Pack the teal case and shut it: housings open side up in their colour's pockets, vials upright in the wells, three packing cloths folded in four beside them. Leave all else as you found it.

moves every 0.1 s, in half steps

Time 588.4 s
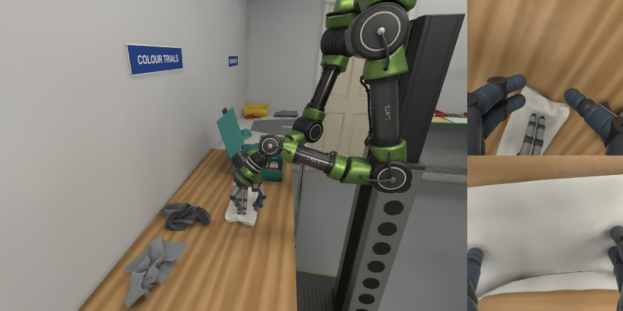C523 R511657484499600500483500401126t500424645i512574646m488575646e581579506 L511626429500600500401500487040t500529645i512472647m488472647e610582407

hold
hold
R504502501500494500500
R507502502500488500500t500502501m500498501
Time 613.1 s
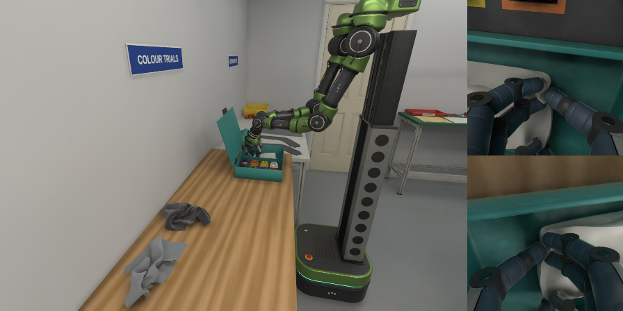C523 R538653623516598491596483479000t500493645i512506645m488505647e632581632 L533653600518598502404517522000t500507643i512490643m488495647e610579546

hold
Ri500488494 Lt500484492
Rt500514492i500492496m500489494 Lt500490495i500502500m500511494
Rt500502498i500501500m500500498 Lt500501500i500498502m500499498
Rt500493500i500507501m500508500 Lt500509502i500495504m500490500
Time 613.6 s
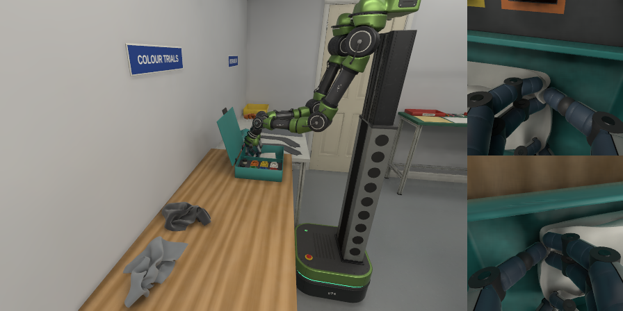C523 R538653623516598491596483479000t500492645i512507645m488507646e632581632 L533653600518598501404517522000t500507643i512488644m488494646e610579546

Rt500491500i500508501m500509500 Lt500511502i500495503m500489500
Rt500491501i500508501m500508500 Lt500511503i500495503m500488501
Rt500496501i500504501m500504500 Lt500505501i500498501m500494501
Rm500501500 Lt500501500m500498500
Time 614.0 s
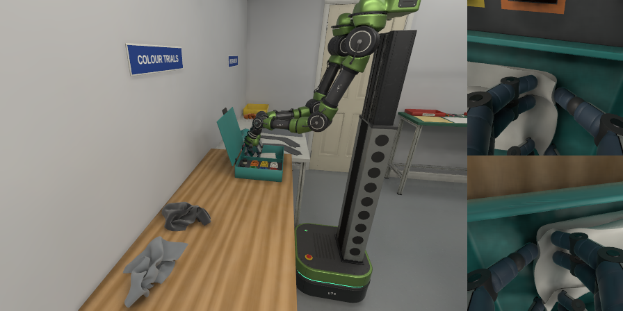C523 R538653623516598491596483479013t500484646i512515647m488515646e632581632 L533653600518598501404517522017t500518645i512484647m488483647e610579546

hold
Ri500499500 Lt500499500m500501500
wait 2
R500494500501500504500 L500494500501500504500
R498490501503500510500 L496488501501500510500
R488486502504500520500 L489486504504500520500
R482484504506500525500 L480484504506500525500
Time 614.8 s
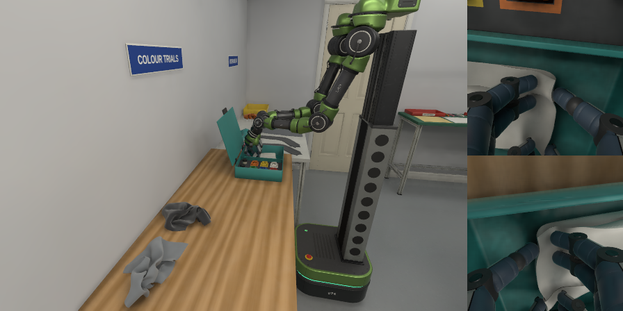C523 R537652623511599492597488479013t500484646i512514647m488514646e634581632 L532652600513599502403512522016t500517646i512484647m488484647e611580545

R482480504505500523500 L482478504505500523500
R488468502504500518500 L486468502504500518500
R494446502 L494446502
R502426499 L500426500
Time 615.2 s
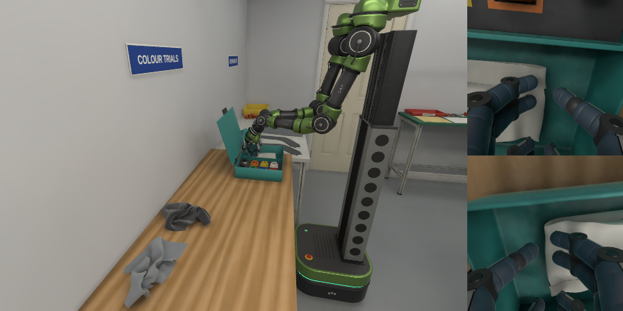C523 R534648624500600495598499478013t500484646i512514647m488514646e637583632 L529648601502600505403501522016t500517646i512484647m488484647e615581543

R508416498501500502500 L508418498
R516420497 L515420495
R527428493 L527426493500500500500
R539432492 L539430492
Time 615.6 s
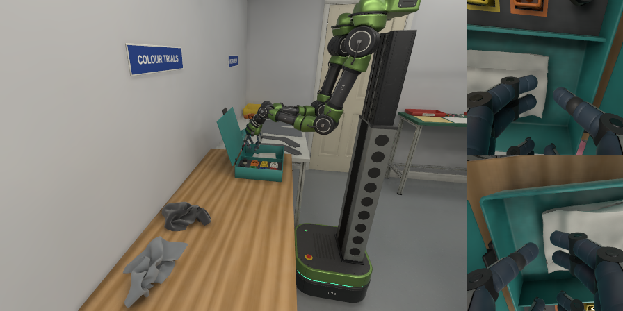C523 R536634623498600495598500478013t500484646i512514647m488514646e640583632 L531634600501600505402500522016t500517646i512484647m488484647e617582542

R551436488 L553436489
R559440487 L559440487
R557452488 L556452486
R549464489 L547464489
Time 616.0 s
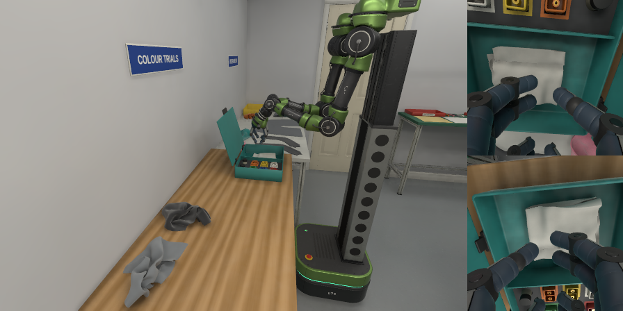C523 R545623622498600495598501478013t500484646i512514647m488514646e647584633 L540623599501600505402500522016t500517646i512484647m488484647e623584538

R529478493 L531480492
R515490495
hold
hold
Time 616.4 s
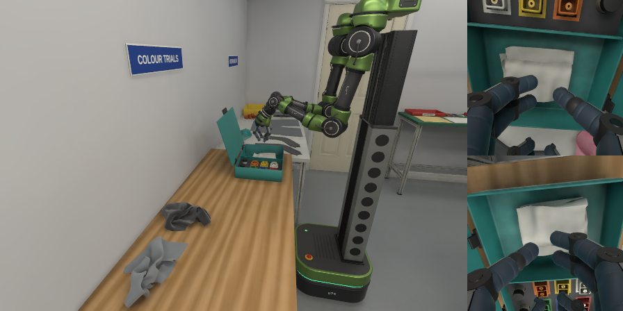C523 R549621621499600495598500478013t500484646i512514647m488514646e650585633 L544621598501600505402500522016t500517646i512484647m488484647e625584537

hold
hold
B500503500
B500511500
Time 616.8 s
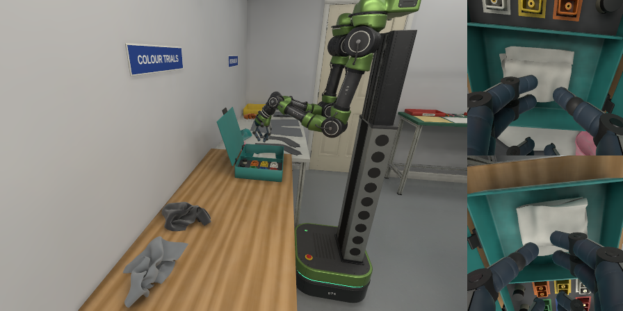C523 R549621621499600495598500478013t500484646i512514647m488514646e650585633 L543621598501600505402500522016t500517646i512484647m488484647e625584536

B500523500
B500535500
B501546500
B501554500
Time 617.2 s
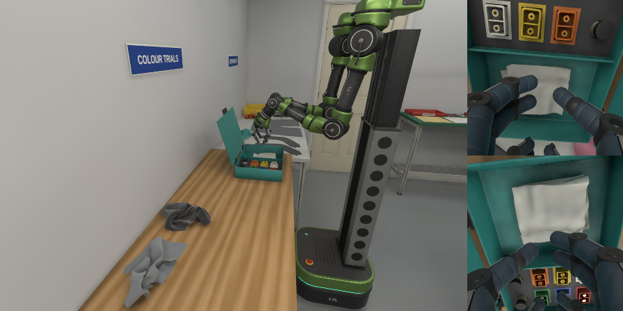C523 R547621611499600495598500478013t500484646i512514647m488514646e646585620 L541621588501600505402500522016t500517646i512484647m488484647e622584523

B501560500
B500563500
B501564500
B501561501
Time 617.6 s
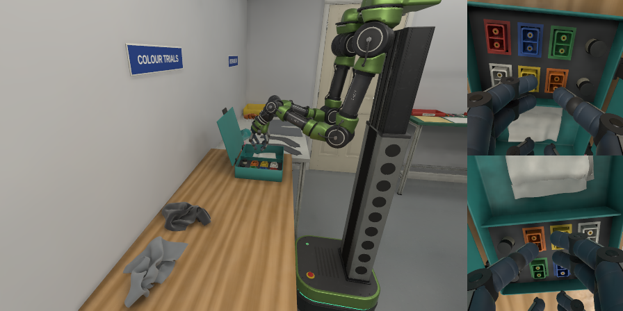C523 R540621582499600495598500478013t500484646i512514647m488514646e641585595 L534621559501600505402500522016t500517646i512484647m488484647e616584498

L503498501 B501556501
B500549500
B500541500
B500530500
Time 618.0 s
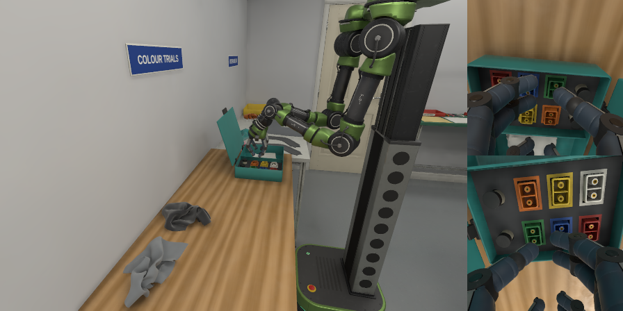C523 R535621562499600495598500478013t500484646i512514647m488514646e636585574 L530621539502600506402500522016t500517646i512484647m488484647e611584477

B501518500
B501508500
B503508500
B506518500
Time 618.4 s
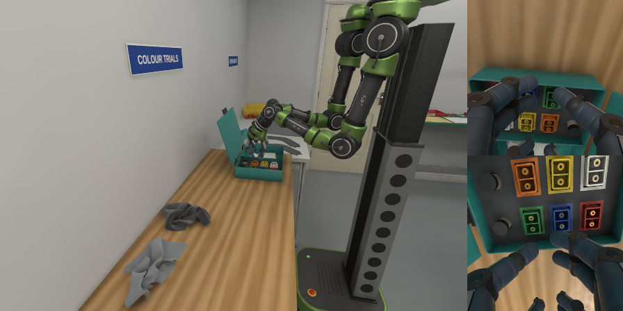C523 R533621556499600495598500478013t500484646i512514647m488514646e634585569 L528621533501600505402500522016t500517646i512484647m488484647e609584472

B510531500
B514542500
B517550500
B519557500
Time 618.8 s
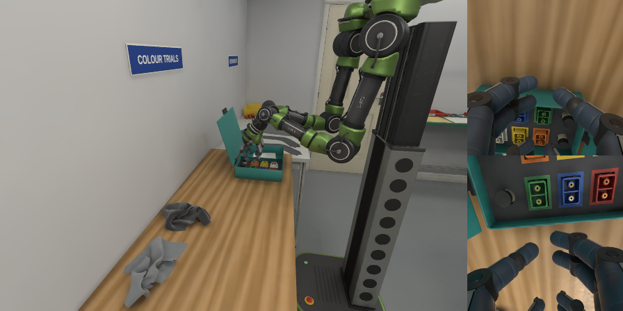C523 R525621541499600495598500478013t500484646i512514647m488514646e625585554 L520621518501600505402500522016t500517646i512484647m488484647e601584457

B520562500
B521564500
B521563500
B520561500
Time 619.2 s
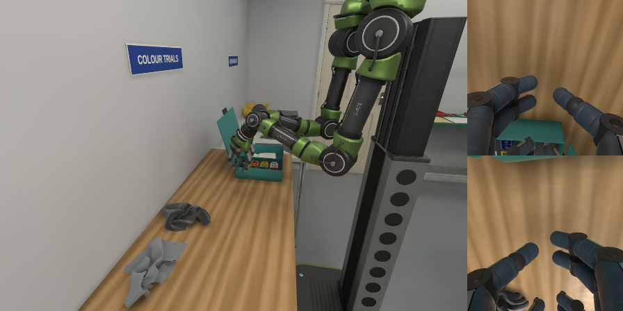C523 R512621520499600495598500478013t500484646i512514647m488514646e611585530 L507621497501600505402500522016t500517646i512484647m488484647e587584434

B519558500
B517552500
B515543500
B511533500
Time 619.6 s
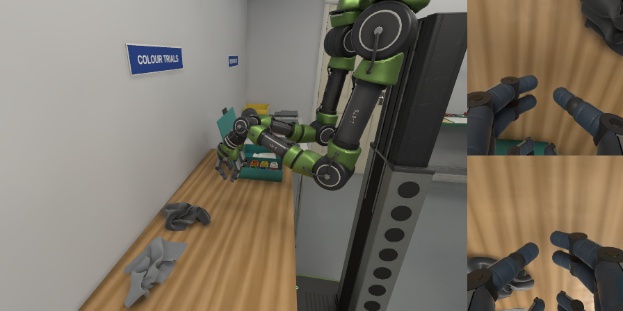C523 R499621498499600495598500478013t500484646i512514647m488514646e600585510 L494621475502600505402500522016t500517646i512484647m488484647e575584414

B507522500
B503510500
hold
hold
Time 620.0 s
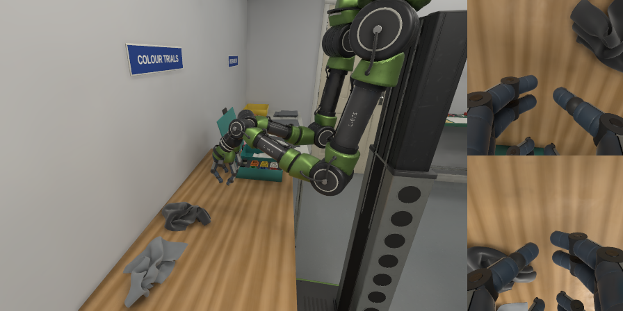C523 R495621491499600495598500478013t500484646i512514647m488514646e597585505 L490621468502600505402500522016t500517646i512484647m488484647e572584408

hold
hold
hold
hold
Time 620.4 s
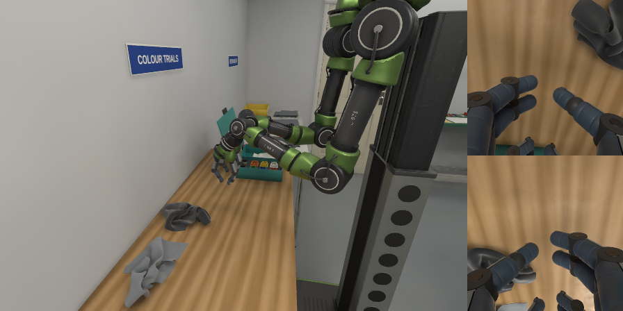C523 R496621493499600495598500478013t500484646i512514647m488514646e597585505 L491621470501600505402500522016t500517646i512484647m488484647e572584409

hold
hold
hold
hold
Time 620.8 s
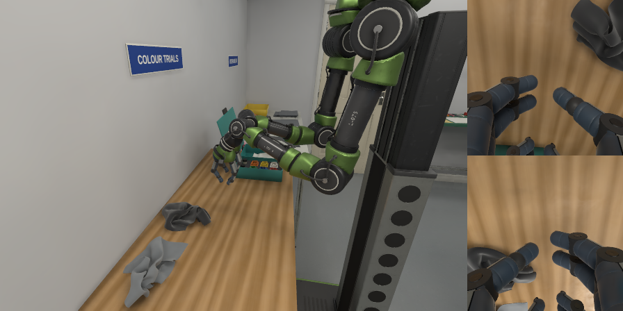C523 R496621492499600495598500478013t500484646i512514647m488514646e597585505 L490621469501600505402500522016t500517646i512484647m488484647e572584408

hold
hold
hold
hold
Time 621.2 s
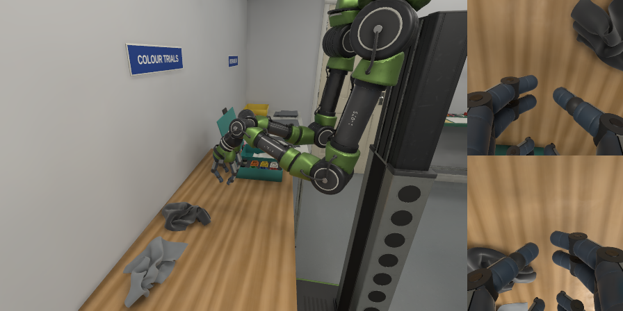C523 R496621492499600495598500478013t500484646i512514647m488514646e597585505 L490621469501600505402500522016t500517646i512484647m488484647e572584409

L498500492500492500500t500505500i500495500m500495500
L491500484498484501500t500514500i500486500m500486500
L481502473498472501500t500522500i500479500m500478500
L473504462496464501500t500523500i500477500m500477500
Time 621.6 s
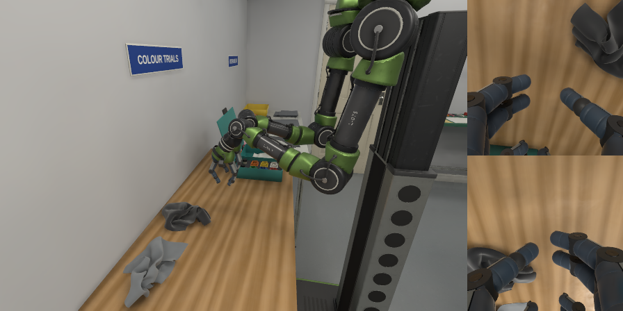C523 R496621492499600495598500478013t500484646i512514647m488514646e597585505 L489621468501600505401500517031t500525646i512477647m488477647e571584409

L471506457496460499500
L471506457494458500500i500491499
L471506457494456500500
L470506459494456502500
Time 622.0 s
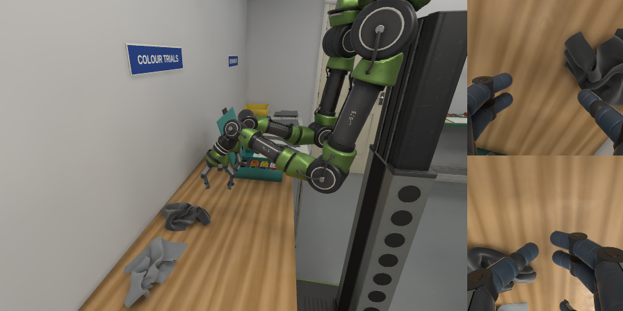C523 R496621492499600495598500478013t500484646i512514647m488514646e597585505 L484622461501600503400501493069t500544646i512458647m488458647e569584410

L471508463496456501500
L473510467496456501500
L473510475498456501500
L475512481498456501500
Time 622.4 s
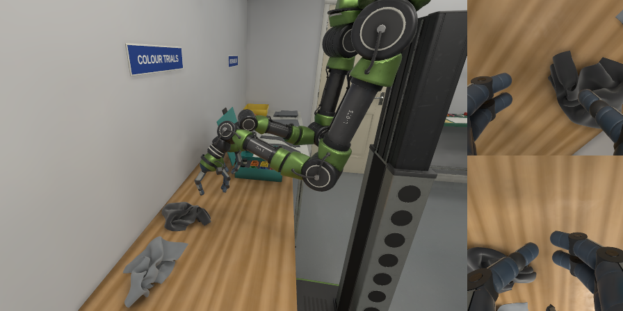C523 R496621492499600495598500478013t500484646i512514647m488514646e597585505 L478624454500600500407500464070t500544646i512457646m488457647e565583412

L476514485500456500500
L477514486500456500500
L477516486500456500500
L477516488498456501500
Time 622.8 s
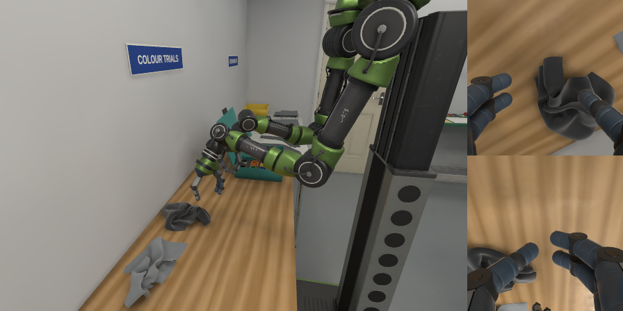C523 R496621492499600495598500478013t500484646i512514647m488514646e597585505 L474627452500600500419500441070t500544646i512457646m488457647e560581414

L477516488498456501500
L477514488500458500500
L477514488500458500500
L477514488500458500500
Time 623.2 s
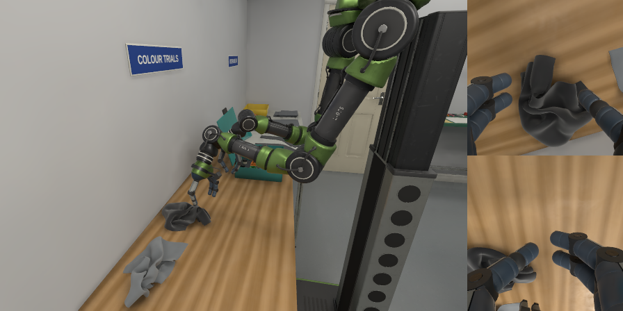C523 R496621492499600495598500478013t500484646i512514647m488514646e597585505 L470629450500600500435500424070t500544646i512457646m488457647e554579417

L480512490500462500500
L486510490500472500500
L492504494500484500500
L499502496498492501500
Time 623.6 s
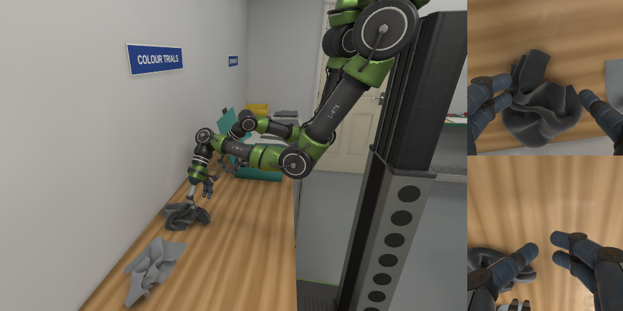C523 R496621492499600495598500478013t500484646i512514647m488514646e597585505 L467632448500600500452500412070t500544646i512457646m488457647e549577419

hold
hold
hold
L501500497506498498500t500492500i500509500m500508500
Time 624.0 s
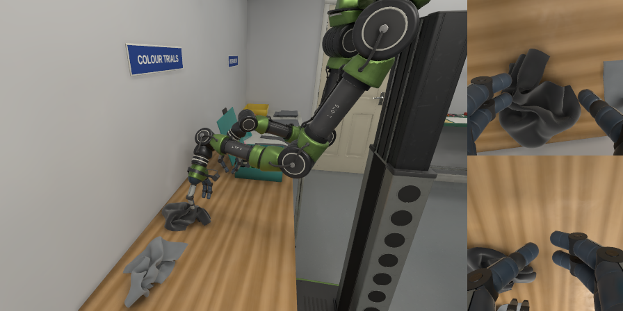C523 R496621492499600495598500478013t500484646i512514647m488514646e597585505 L466632448500600499454499411070t500544646i512457646m488457647e549576419

L503504495512494498500t500488500i500512500m500512500
L505508490518488496500t500488500i500512500m500512500
L507510489524482497500t500488500i500512500m500512500
L506512487526480496500t500498500i500502500m500502500
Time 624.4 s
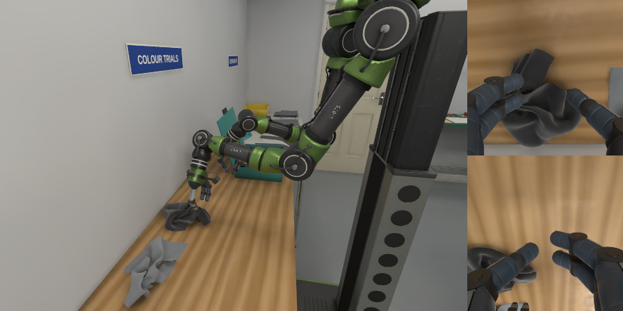C523 R496621492499600495598500478013t500484646i512514647m488514646e597585505 L467633447501599510461510409042t500530646i512471647m488471647e549577417

L508514485528480495500t500491498i500507499m500507499
L508514485527480493500t500495500i500505500m500506500
L508514485527480493500i500505500m500505500
L506514486528480495500t500499500i500501500m500502500
